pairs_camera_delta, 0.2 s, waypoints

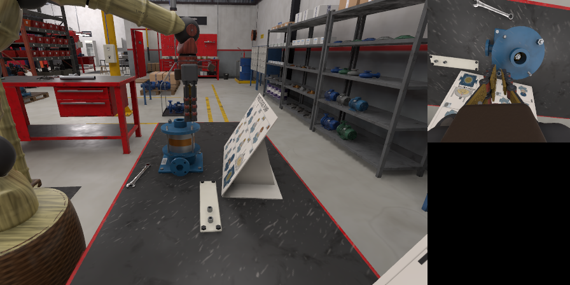R -86 -98 856, 0 94 35, -23 -34 91, 12. Camera 435, 1 -93 -36

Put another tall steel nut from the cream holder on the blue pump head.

position x=+0 y=+4 z=+3 rotation rx=+0.6 ry=-1.5 rz=-0.5 grip=-3
